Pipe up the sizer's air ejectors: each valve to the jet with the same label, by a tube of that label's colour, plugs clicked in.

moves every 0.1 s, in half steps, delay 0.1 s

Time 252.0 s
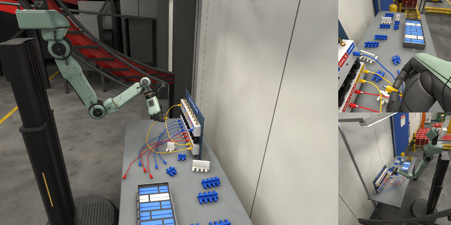C525 R494665578546586522498526403000t522541629i525567631m508554576r486552567e389646570

R571510577492474518500
R571516561492480518500
R571522545494486516500
R564524529496492510500
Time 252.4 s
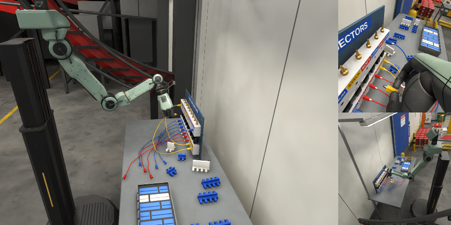C525 R509668594530593523513520403000t522541629i525567631m508554576r486552567e405637579

R550522515
R532516504
R514508498
hold
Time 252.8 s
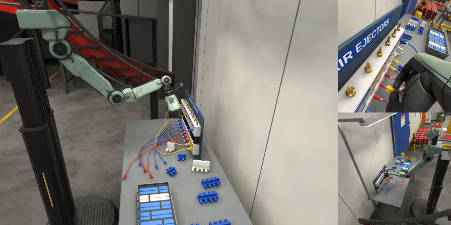C525 R518672598526594522515519403000t522541629i525567631m508554576r486552567e416629583

hold
hold
hold
hold
R510498500500496502500
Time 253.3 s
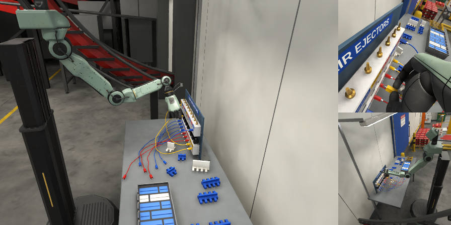C525 R518672597527594522515519403000t522541629i525567631m508554576r486552567e416629583

R520498500500492504500
R522498500500494504500
R518500502
R514498502
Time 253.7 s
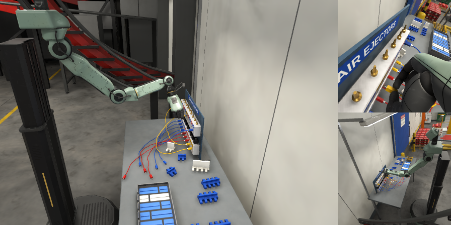C525 R522672597523594523518519404000t522541629i525567631m508554576r486552567e419626583

R510498502
hold
hold
hold
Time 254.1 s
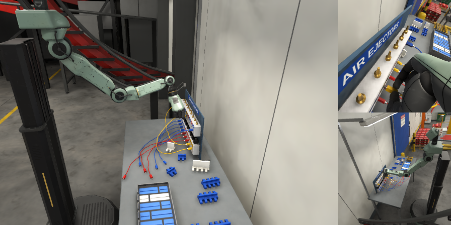C525 R523672598523594523518519404000t522542629i524567631m508554576r486552567e421624584

R504498504500504500500t503517491i504483489r500500501
R506498504500508500500t504524486i505477484
R510498506
R516498506t504525485i506476483r500500499
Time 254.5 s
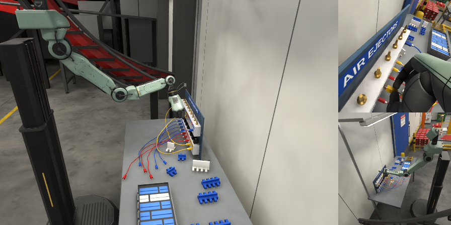C525 R523672598524595522514519403000t522542629i524567631m508554576r486552568e421623584

R520500506
R524500506
R526498508500500498500
R530498508
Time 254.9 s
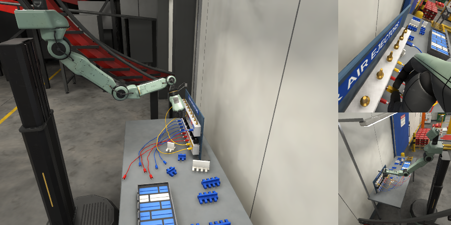C525 R525672598524595522514519403000t519543628i524568632m508554576r486551567e423621585

hold
hold
hold
hold
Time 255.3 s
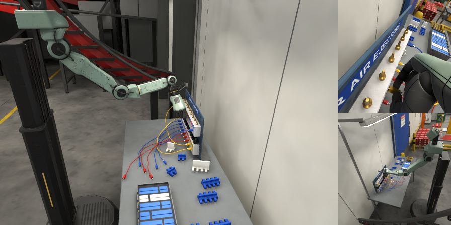C525 R526672598524595522513519403000t517544628i524568632m508554576r486551567e424620585

R514498506t505512494i503486492
R506498502t500499500i500499500
R502500502i500501500
R498500500t500499500
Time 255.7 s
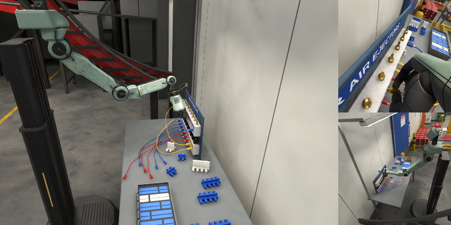C525 R526672598525594522514519403000t517542628i524568632m508554576r486551567e423622585

R486504500500502492500t500499500i500501500
R474506498502504482500t500498500i500501500
R468506498504504476500t500495500i499506500m500500501r500500501
R472506498504504478500t503495500i499507498m500499506r500498506
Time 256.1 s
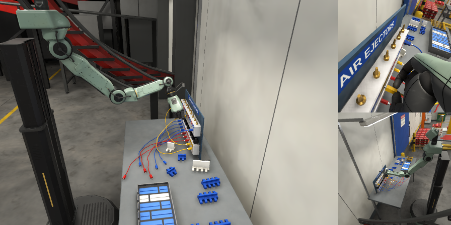C525 R522673598536591523514519403003t517540628i524571632m508554576r486551567e414630583

R484504500502504488500t504497500m500500507r500497508
R496502500500502496500t504500501i500501499m500500507r500497508
Ri500499500m500500507r500499506
Rt502501500i500498500m500499506r500500504
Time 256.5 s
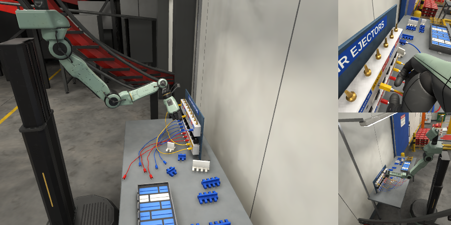C525 R520673598541588523513519403008t521538628i524576631m508553584r486548576e410633582

Rt501501500r500500503
Rt501504500i501495500m500500502
Rt500503500r500500501
Rt500503500i500495500
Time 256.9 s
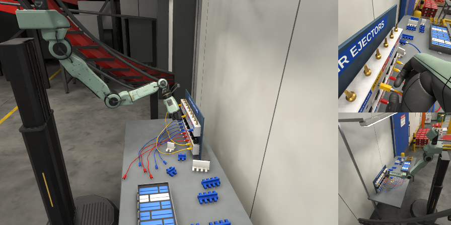C525 R520673598541588523514519403002t522541629i524571631m508552589r486548580e410633582

Rt500503500i500495500
Rt500503500i500495500
Rt500503500i501495500
Rt500504500i501495500
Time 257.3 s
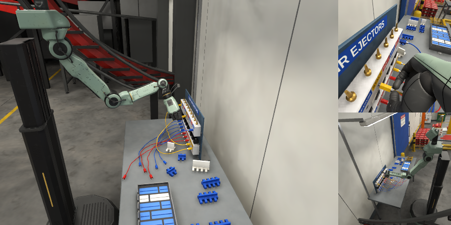C525 R520673598541588523513519403000t522543629i525567631m508553589r486548580e410633582

Rt500504500
Rt500500499i500499499
Rt501506496i501493495m500500498r500500498
Rt502513492i503487491m500500496r500500496
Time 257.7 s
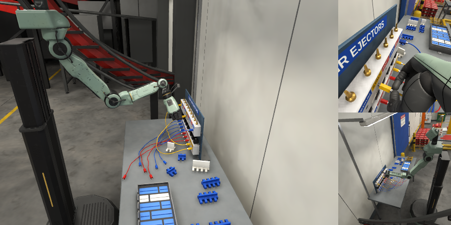C525 R520673598541588523513519403000t522544629i525565631m508553589r486548579e410633582

Rt503518490i504483489
R502498502m500500496r500500496
R504498502i504482488m500500496r500500497
R508496502m500500496r500500497
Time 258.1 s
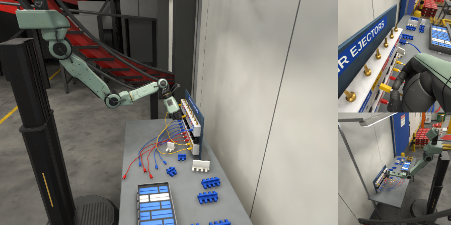C525 R520673598541588523513519403000t522545629i525565631m508553584r486548574e410633582

R510494504m500500496r500501497
R512494506
R516494506m500500496r500501497
hold
